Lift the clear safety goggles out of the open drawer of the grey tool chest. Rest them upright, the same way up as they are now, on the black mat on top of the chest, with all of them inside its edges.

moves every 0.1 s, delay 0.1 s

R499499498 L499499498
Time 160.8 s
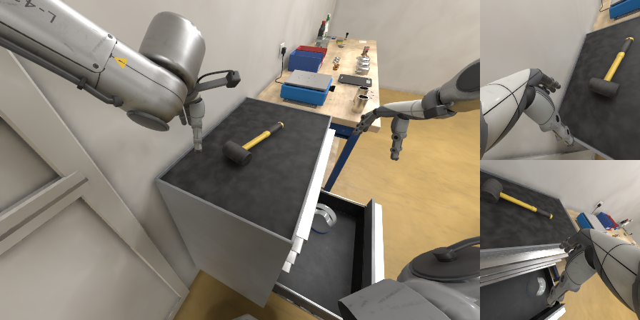C543 R595582355500600500469500595104t509490633i525612635m507613635r489613631e626489259 L473569348500600500531500405104t509510633i525388635m506387635r489387631e420471275

R504505500500503501500t501503501i500497501m500496500r500496500 L499498498
R512515504501507502500t501507501i500493501m500493500r500493500 L500495497
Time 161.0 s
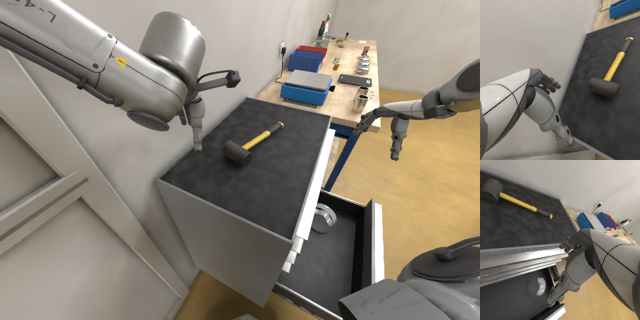C543 R595582355500600500469500595104t509490633i525612635m507613635r489613631e626489259 L473569348500600500531500405104t509510633i525388635m506387635r489387631e420471275

R520525508502511503500t502510500i500490500m500490500r500490500 L501493496
R526532509502514503500t502510500i500490499m500490500r500490500 L501492495
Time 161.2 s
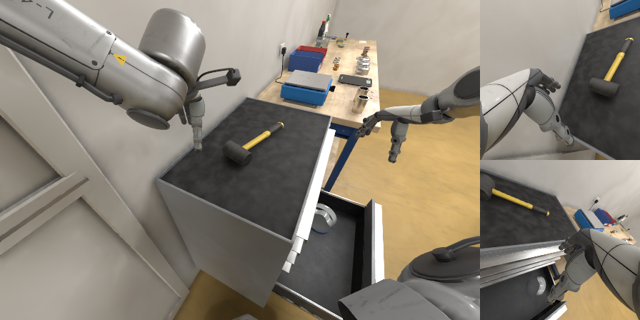C543 R598587356498600501476499597095t510495634i525606636m507607635r489607631e627490261 L473568348500600500531500405104t509510633i525388635m506387635r489387631e421471275

R529536510502516504500t502509500i500491499m500489500r500490500 L501491494
R530538511502517504500t501504500i500496500m500495500r500495500 L500491494
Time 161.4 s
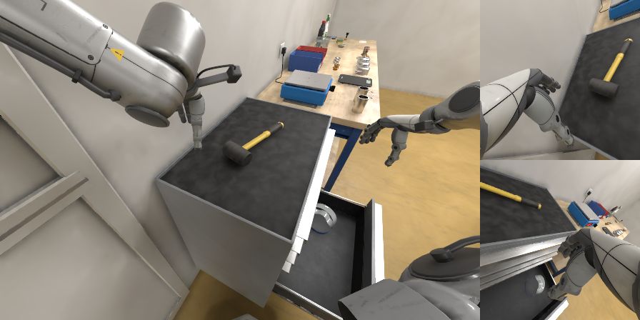C543 R604594359495600502487497599082t511502634i525599635m506601635r489601631e628493264 L473566347500600500531500405104t509510633i525388635m506387635r489387631e420470274

R530539511502517503500t501504500i500496500m500496500r500496500 L500490494
R530539511502518503500t500503500i500496500m500499500e512525522 L501490494
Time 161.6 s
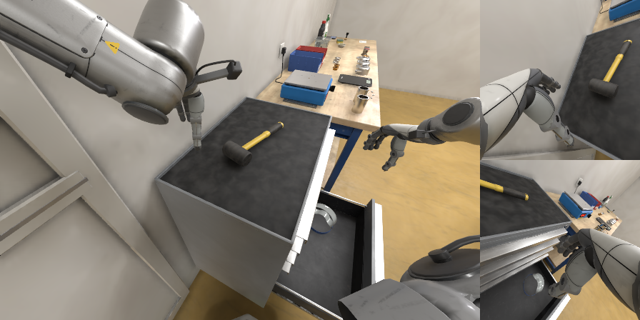C543 R610603362492600504499496600075t511505634i525597635m506596635r489597631e631497269 L473565346500600500531500405104t509510633i525388635m506387635r489387631e420469272

R528539512503518504500t500515500i500490500m500495500e513529521 L501490494
R527540513503518503500t500501500i500499500m500499500e513532522 L501489494
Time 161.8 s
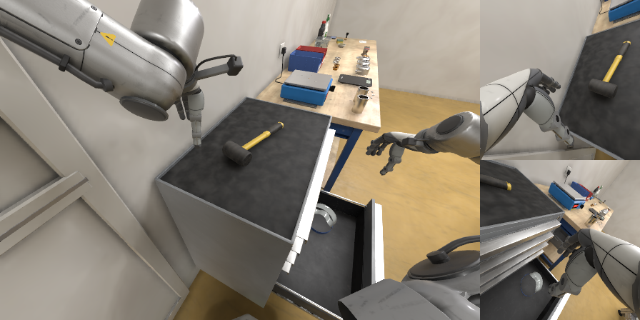C543 R616611365489599506513496599071t512507634i525593635m506595635r489596631e633502273 L474563345500600500531500405104t509510633i525388635m506387635r489387631e420468271

R523539515503517503500i500503500 L500489494
R521539516502518503500 L500490494
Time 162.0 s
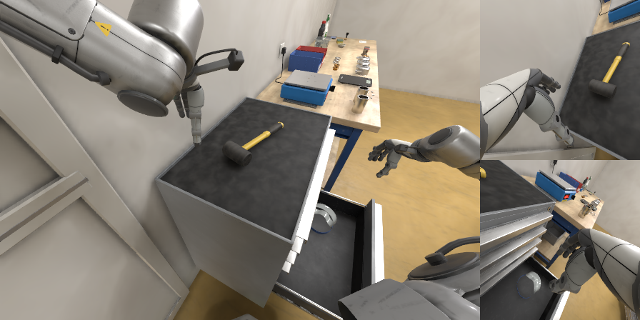C543 R622620369487599509525495597064t512512634i525591635m506594635r489595631e636509278 L474561344500600500531500405104t509510633i525388635m506387635r489387631e420467269

R518539518502518504500 L500490494
R516539518503518504500 L501490494
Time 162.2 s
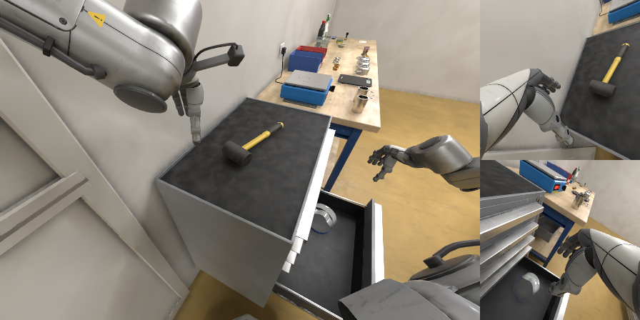C543 R626629373485598511538495592070t512508634i525594635m506594635r489595631e639517282 L474559343500600500531500405104t509510633i525388635m506387635r489387631e419466268

R513539519503518503500 L501491495
R510540521502518503500 L500491495
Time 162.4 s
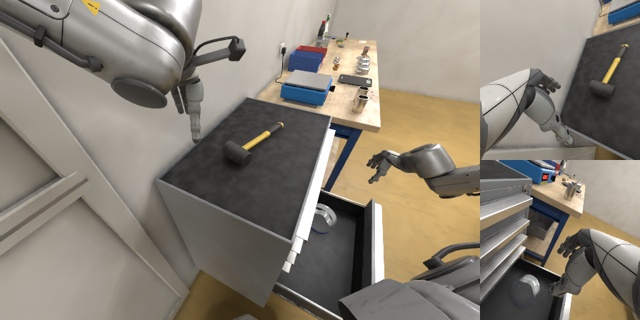C543 R629638377483597515550495587070t512508634i525594635m506594635r489595631e642528284 L474557342500600500531500405104t509510633i525388635m506387635r489387631e419465266

R507539523502518503500 L500491495
R504538524503518503500 L500492495
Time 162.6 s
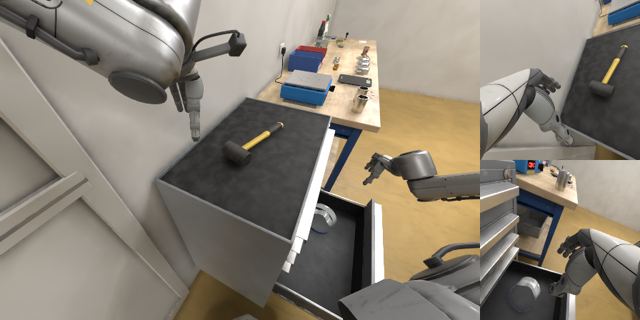C543 R631647382482597518561496579070t512508634i525594635m506594635r489595631e643539286 L474555341500600500531500405104t509510633i525388635m506387635r489387631e419465265

R503536524503517503500 L500493495e504497495
R503534523503516503500 L500493495
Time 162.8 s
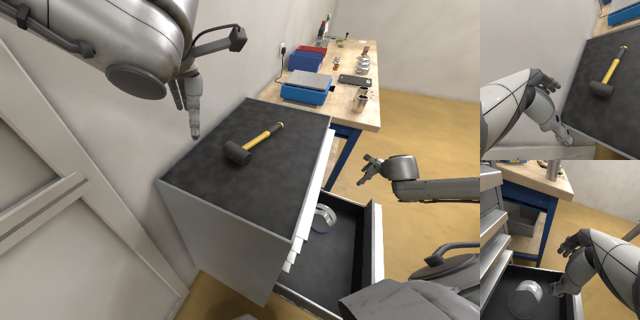C543 R632655387482596522571497571070t512508634i525594635m506594635r489595631e643551289 L475553340500600500531500405104t509510633i525388635m506387635r489387631e419464264

R503531520502514502500 L501492495
R502527518502513502500e486538517 L500493496
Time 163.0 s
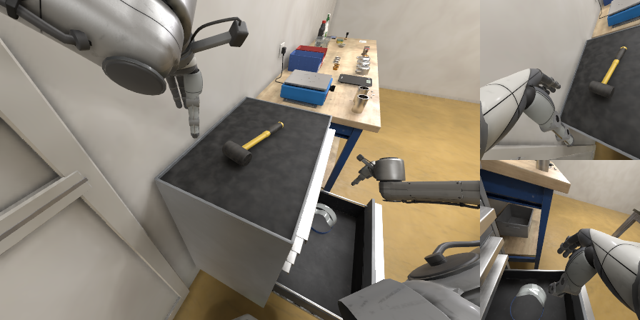C543 R634662392482595525578499563070t512508634i525594635m506594635r489595631e642561292 L475552339500600500531500405104t509510633i525388635m506387635r489387631e420463262

R501523516502511502500 L500494496
R500519513502509502500 L500494496
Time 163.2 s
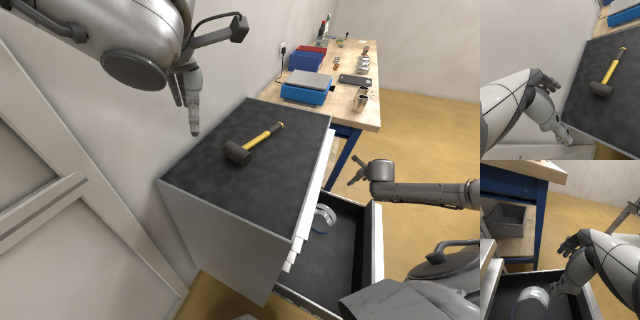C543 R634669396482595527583500555070t512508634i525594635m506594635r489595631e639570296 L475551339500600500531500405104t509510633i525388635m506387635r489387631e419463262

R500512509502507501500 L500495496
hold
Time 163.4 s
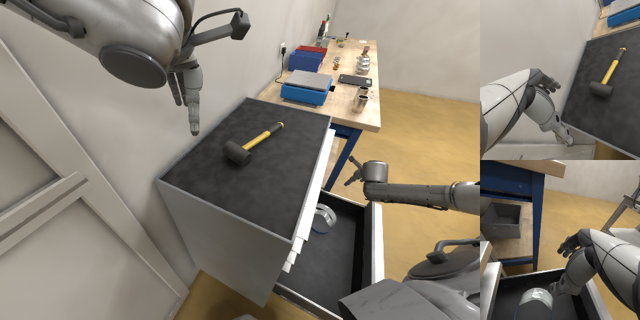C543 R634673399482594529586501550070t512508634i525594635m506594635r489595631e637575298 L476550338500600500531500405104t509510633i525388635m506387635r489387631e420462261

R500499500
hold
